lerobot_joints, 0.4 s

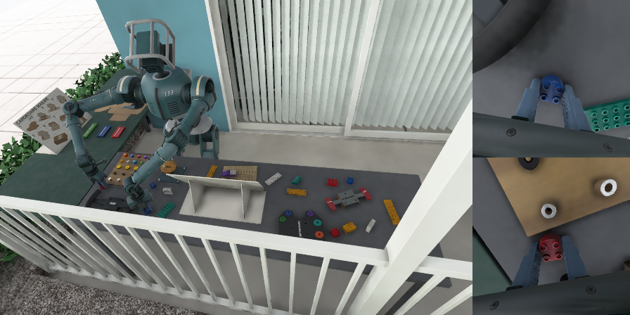R joints 90 63 -123 96 -93 58 -138, 425 -373 19, -1 0 -100, 14 99 0, 30. L joints 83 -8 -121 44 108 -64 87, 542 -29 21, 0 -1 -100, -60 80 -1, 30. Torso joints 405. Base. Camera 1160 737 1129, -66 -25 -71, -22 97 -13
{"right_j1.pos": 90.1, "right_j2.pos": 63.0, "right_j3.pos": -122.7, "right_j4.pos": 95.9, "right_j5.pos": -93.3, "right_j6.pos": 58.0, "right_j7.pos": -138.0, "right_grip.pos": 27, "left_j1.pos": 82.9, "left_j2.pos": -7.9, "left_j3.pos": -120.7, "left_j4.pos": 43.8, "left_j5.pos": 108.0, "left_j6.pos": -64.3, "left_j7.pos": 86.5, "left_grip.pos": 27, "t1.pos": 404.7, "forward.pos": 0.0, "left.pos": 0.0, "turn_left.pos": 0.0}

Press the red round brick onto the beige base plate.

{"right_j1.pos": 95.0, "right_j2.pos": 65.5, "right_j3.pos": -120.7, "right_j4.pos": 100.8, "right_j5.pos": -92.6, "right_j6.pos": 64.3, "right_j7.pos": -138.8, "right_grip.pos": 0, "left_j1.pos": 90.2, "left_j2.pos": -0.7, "left_j3.pos": -119.3, "left_j4.pos": 60.3, "left_j5.pos": 106.3, "left_j6.pos": -64.4, "left_j7.pos": 89.5, "left_grip.pos": 0, "t1.pos": 404.8, "forward.pos": -0.1, "left.pos": 0.2, "turn_left.pos": 0.0}
